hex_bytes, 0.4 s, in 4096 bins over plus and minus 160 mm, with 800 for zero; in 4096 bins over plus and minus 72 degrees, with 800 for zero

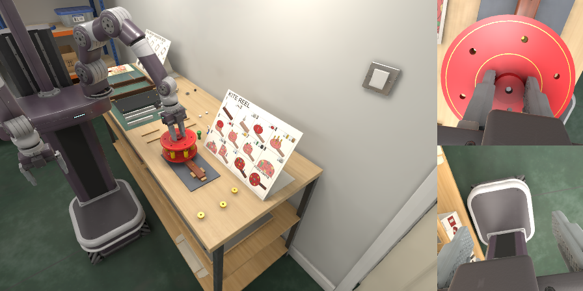R -630 656 617, 0 100 0, -81 0 -59, 94. L -174 631 833, 12 98 -12, -73 0 -69, 35. Base. Camera 755, 0 64 77, 100 0 0

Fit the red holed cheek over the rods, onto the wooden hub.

8008008008008008000007F07F983B800800800BBD800800800
